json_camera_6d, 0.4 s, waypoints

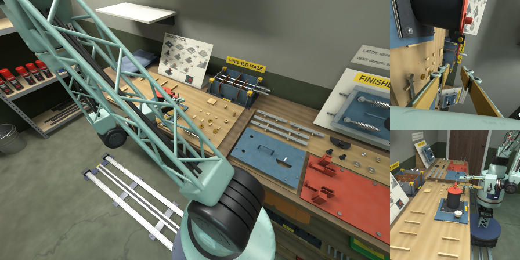R -78 -125 813, 73 -42 54, 4 -76 -65, 40. Base. Camera 678, 0 -67 -74
{"arm": {"position": [-0.078, -0.125, 0.813], "rotation": [-0.683, -0.499, 0.532, 0.043, -0.755, -0.654], "gripper": 0.040}, "base": [0.000, 0.000, 0.000]}

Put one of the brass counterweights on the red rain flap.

{"arm": {"position": [0.031, -0.069, 0.767], "rotation": [-0.322, -0.570, 0.756, 0.263, -0.821, -0.507], "gripper": 0.040}, "base": [0.000, 0.000, 0.000]}
